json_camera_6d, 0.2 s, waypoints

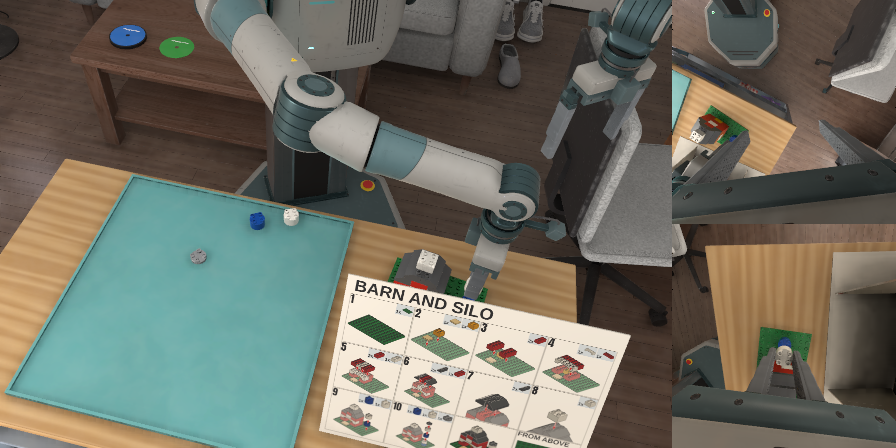R 255 110 1163, -6 61 79, -37 72 -59, 30. L 439 -151 1135, -6 61 79, 91 -29 29, 128. Base. Camera 1064, 6 -61 -79
{"right": {"position": [0.255, 0.110, 1.163], "rotation": [0.926, 0.330, -0.183, -0.372, 0.720, -0.586], "gripper": 0.030}, "left": {"position": [0.439, -0.151, 1.135], "rotation": [-0.401, -0.736, 0.545, 0.914, -0.286, 0.287], "gripper": 0.128}, "base": [0.000, 0.000, 0.000]}

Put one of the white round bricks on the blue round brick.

{"right": {"position": [0.255, 0.134, 1.193], "rotation": [0.927, 0.326, -0.187, -0.371, 0.717, -0.590], "gripper": 0.000}, "left": {"position": [0.439, -0.151, 1.135], "rotation": [-0.396, -0.739, 0.546, 0.917, -0.282, 0.283], "gripper": 0.128}, "base": [0.000, 0.000, 0.001]}
